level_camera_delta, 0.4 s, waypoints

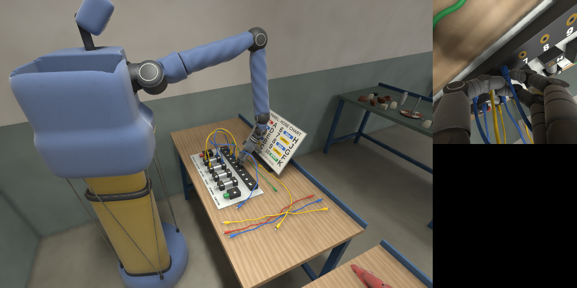R 126 927 1124, -52 84 -16, -24 -32 -92, 0, tips 0 -11 158, 15 17 162, -15 -4 156. Base. Camera 1847, -1 57 82, 100 2 0

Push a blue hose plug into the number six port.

R498505500500500500500t500520486i500474486m500491493 B500500500
